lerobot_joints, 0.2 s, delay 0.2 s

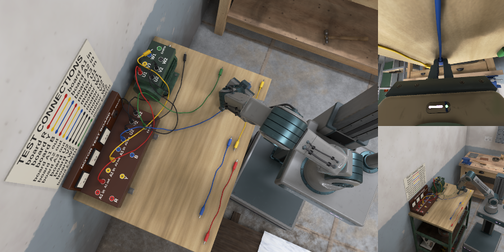R joints 71 45 -31 114 -40 40 -48, -142 -422 17, -70 16 -70, -22 -97 0, 11. Torso joints 496. Base. Camera 440 -411 1171, -25 -12 -96, -49 87 2
{"j1.pos": 71.0, "j2.pos": 45.0, "j3.pos": -31.0, "j4.pos": 114.1, "j5.pos": -39.9, "j6.pos": 39.5, "j7.pos": -48.0, "grip.pos": 10, "t1.pos": 496.2, "forward.pos": 0.0, "left.pos": 0.0, "turn_left.pos": 0.0}

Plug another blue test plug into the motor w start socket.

{"j1.pos": 78.7, "j2.pos": 36.1, "j3.pos": -24.4, "j4.pos": 105.1, "j5.pos": -29.2, "j6.pos": 50.5, "j7.pos": -61.5, "grip.pos": 5, "t1.pos": 496.6, "forward.pos": 0.0, "left.pos": 0.0, "turn_left.pos": 0.0}
